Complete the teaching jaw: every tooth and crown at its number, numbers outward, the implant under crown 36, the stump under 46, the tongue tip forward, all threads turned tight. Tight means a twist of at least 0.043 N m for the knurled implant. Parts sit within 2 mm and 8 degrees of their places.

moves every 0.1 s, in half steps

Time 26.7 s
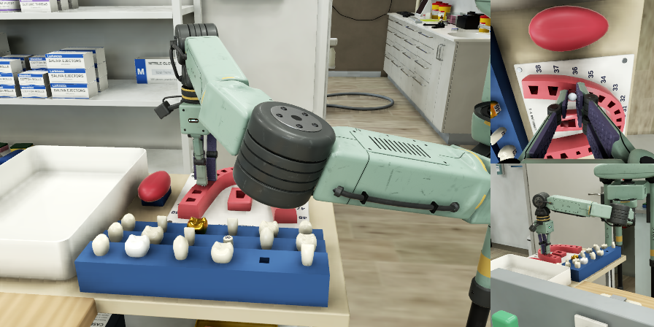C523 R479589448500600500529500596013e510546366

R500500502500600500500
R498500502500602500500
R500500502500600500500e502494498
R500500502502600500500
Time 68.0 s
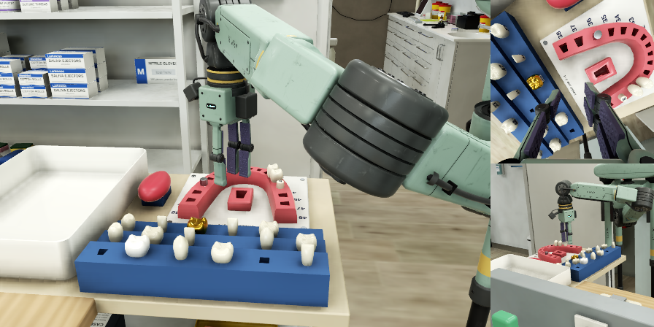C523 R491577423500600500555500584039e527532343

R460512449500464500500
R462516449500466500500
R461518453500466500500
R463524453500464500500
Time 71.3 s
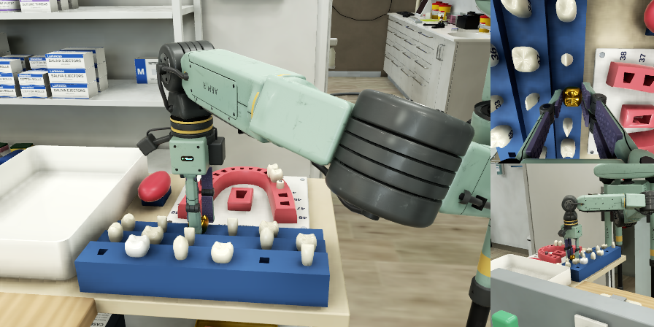C523 R479591410500600500511500599030e530536336

hold
hold
hold
R504484502500508500500
R509468509500520500500
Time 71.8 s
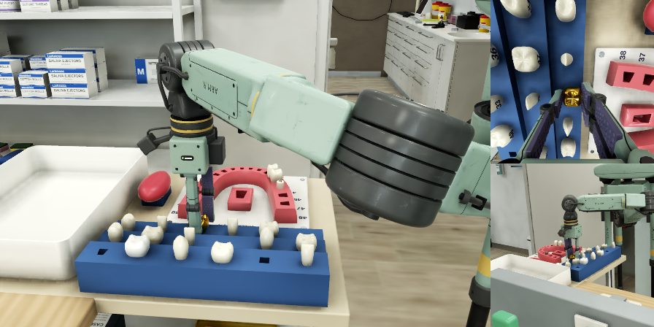C523 R480590410500600500513500599029e531536336

R520464518500528500500
R529474528500532500500
R533480532500536500500e491504509
R534482532500536500500
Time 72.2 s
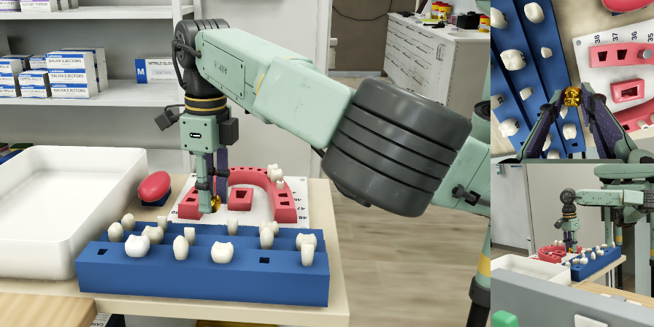C523 R485584416500600500536500593029e530534338

R534486532500536500500
R534488534500534500500
R536488536500536498500
R536490534500534498500
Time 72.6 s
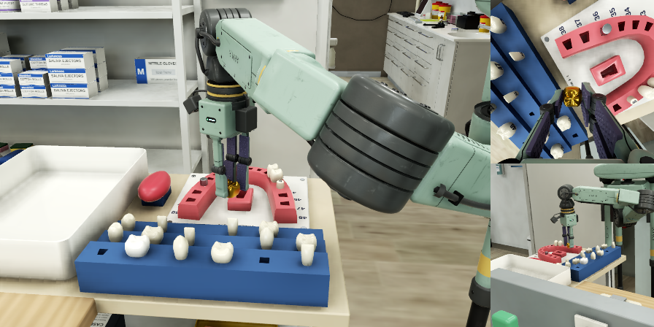C523 R493581423500600500560500580029e527534341

R536492532500534498500
R536492534500536500500
R534492534500534500500
R536494534500534500500
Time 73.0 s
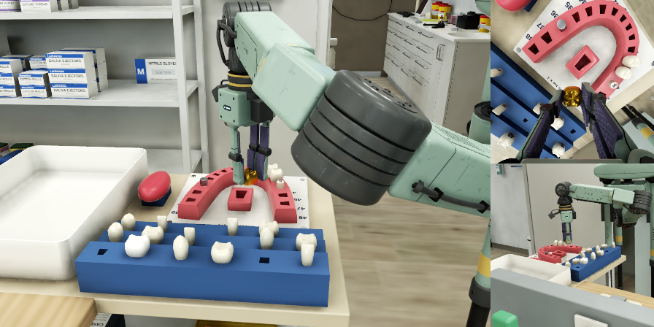C523 R501579431500600500579501561029e524534345

R536496534500536500500
R536498534500536498500
R538500535500534498500
R536502534500534500500
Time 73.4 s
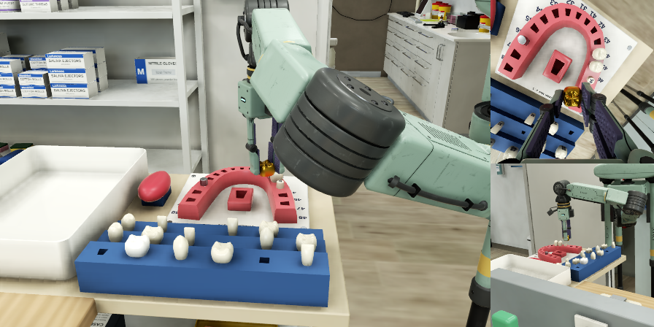C523 R508578437500600500591500541029e520535351

R534512534502536500500
R531520530502534498500
R518526516500524498500
R507528507500514500500
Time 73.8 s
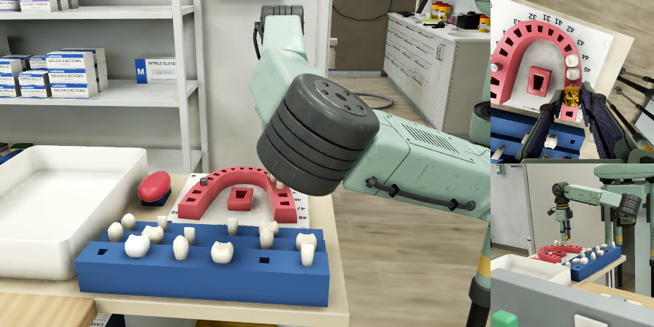C523 R516582444500600500599500515029e517538356

R502520502500508500500
hold
hold
hold
R498504500
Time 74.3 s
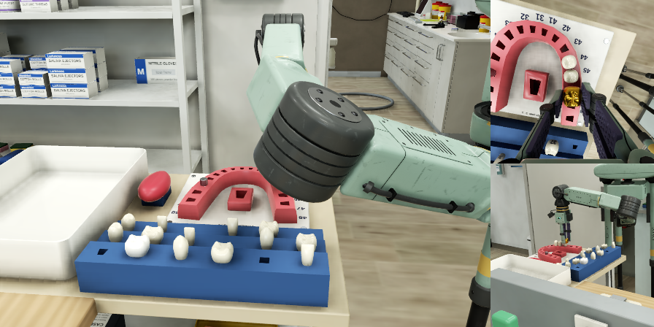C523 R516585444500600500599500512029e516539356

R498508500
R498512500
R500510500
R500506500
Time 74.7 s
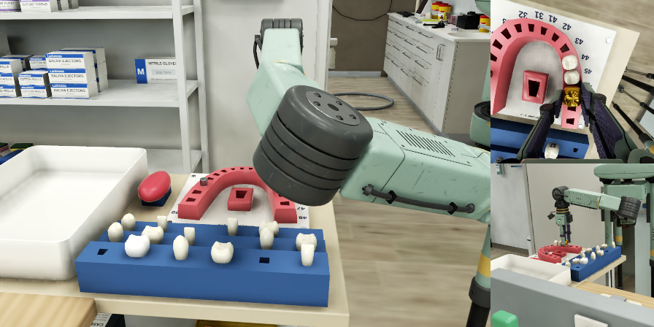C523 R516587445500600500599500512029e516540355

hold
hold
R500504500
R500508500
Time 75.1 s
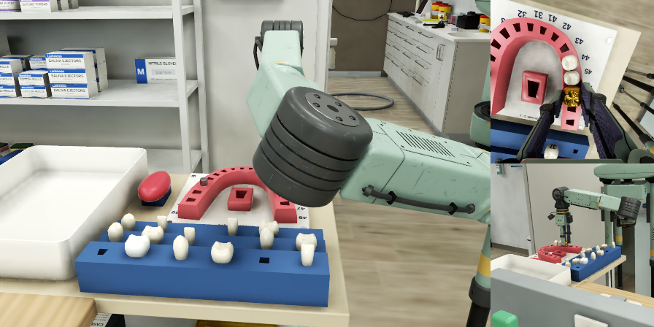C523 R515587444500600500599500512029e516540355

R500510500
R500510500
hold
R500504500500498500500
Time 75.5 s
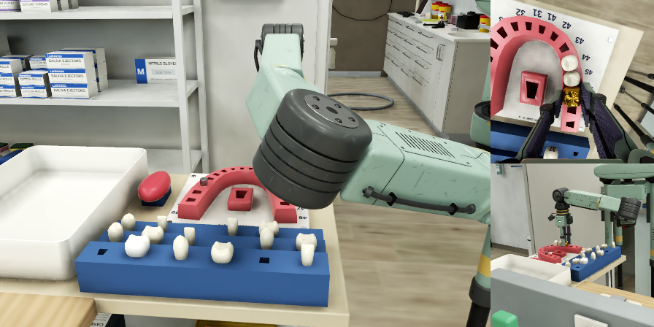C523 R515589445500600500599500512029e516541355

hold
hold
R500504500500500500510
hold
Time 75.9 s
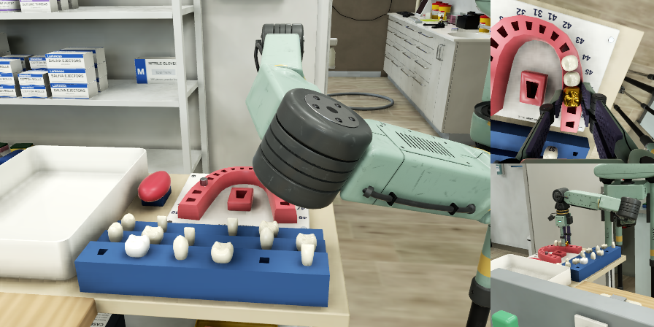C523 R515589444500600500599500512031e516541355

hold
hold
hold
hold
R500478500
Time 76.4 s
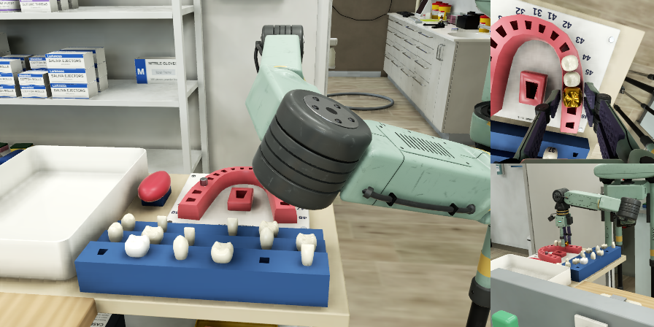C523 R515589444500600500599500512039e516541355

R498456500500498500494
R493440493500488500500
R484438484500476500500
R467450468500468500500
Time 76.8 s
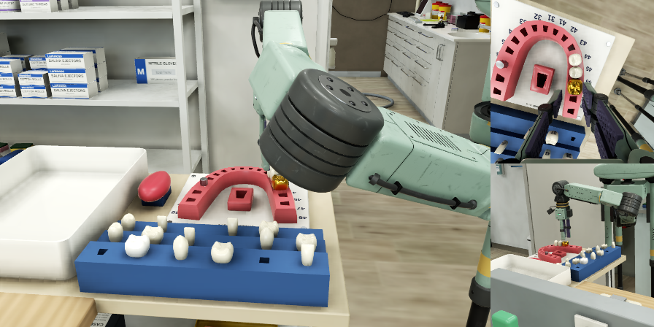C523 R514578443500600500598500521034e518535355

R453468456500464500500e520492470
R445482451500464500500
R446490449500464500500
R446496449500466500500
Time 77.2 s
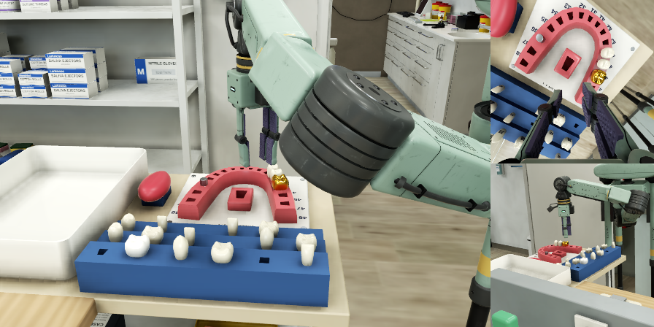C523 R503573433500600501588500547033e523534347

R444498449498464500500
R446502449498464500500
R446504449500466502500
R446506449500466502500
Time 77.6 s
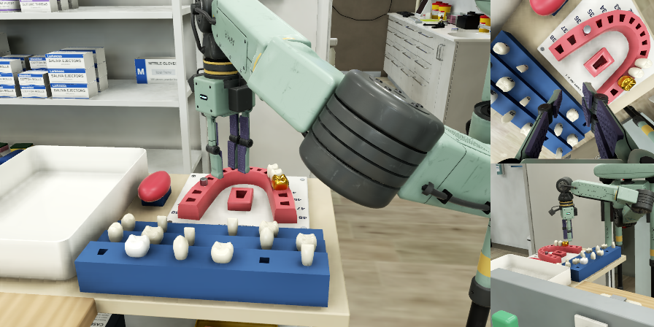C523 R492573423501600500575499567033e527534342

R444508449500464500500
R446508449500464500500
R446510449498466502500
R446512449498464502500
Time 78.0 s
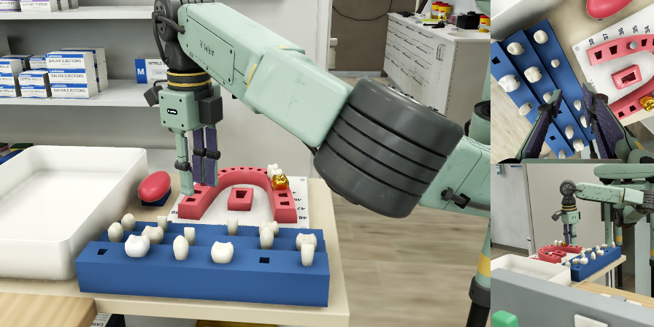C523 R478575410501600500551500586033e529535339

R447514452500464502500
R447520452500464502500
R451522454500466500500
R464526466500466500500
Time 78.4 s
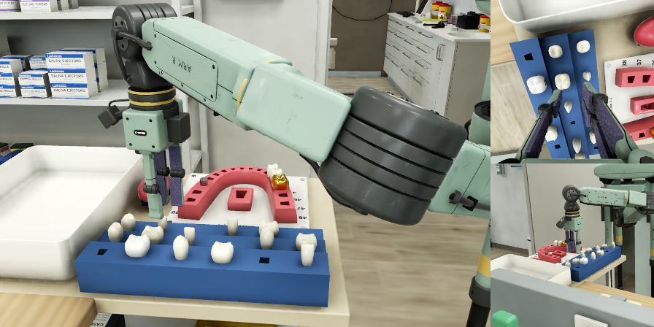C523 R467579400501600500526499597033e529536337

R478528479500468502500
R491518493500480502500
hold
hold
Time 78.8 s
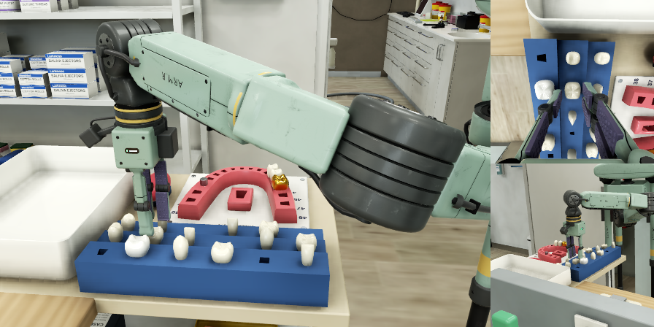C523 R464583397500600500511500599033e529537337

R500498500
hold
hold
R500512502
R500524504
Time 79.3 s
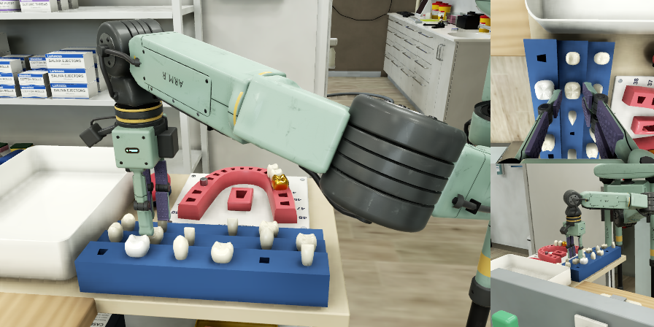C523 R464583397500600500511500599033e529537337

R500520502
R500506502
R500500504
R499500506
